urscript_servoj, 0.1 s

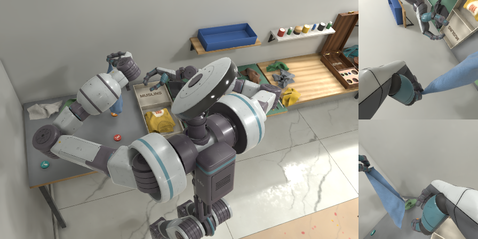R joints 43 61 -42 107 106 -25 24, 659 -184 237, -5 88 -46, 100 6 1, 41, tips 21 27 153, 29 88 154, 6 88 154. L joints 83 31 -64 122 20 -81 -21, 727 6 455, 83 39 -39, -37 92 15, 0, tips 19 -51 153, 30 -62 155, 6 -58 153. Torso joints 524. Base. Camera -381 511 1531, 45 -42 -78, -58 -81 10
servoj([0.7513, 1.0718, -0.7401, 1.8686, 1.8430, -0.4353, 0.4272]) # right
rq_move(168) # right
set_thumb([0.021, 0.027, 0.153]) # right
set_index([0.029, 0.088, 0.154]) # right
set_middle([0.006, 0.088, 0.154]) # right
servoj([1.4473, 0.5464, -1.1090, 2.1372, 0.3415, -1.4211, -0.3654]) # left
rq_move(255) # left
set_thumb([0.019, -0.051, 0.153]) # left
set_index([0.030, -0.062, 0.155]) # left
set_middle([0.006, -0.058, 0.153]) # left
set_torso([0.524])
set_base([0.000, 0.000, 0.0000])

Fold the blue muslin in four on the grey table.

servoj([0.7614, 1.0513, -0.7261, 1.8407, 1.8761, -0.4885, 0.3798]) # right
rq_move(167) # right
set_thumb([0.021, 0.026, 0.153]) # right
set_middle([0.006, 0.089, 0.154]) # right
servoj([1.4930, 0.5591, -1.1241, 2.1245, 0.4609, -1.4269, -0.4780]) # left
set_thumb([0.026, -0.082, 0.138]) # left
set_index([0.028, -0.039, 0.144]) # left
set_middle([0.007, -0.050, 0.148]) # left
set_base([0.000, 0.000, -0.0001])
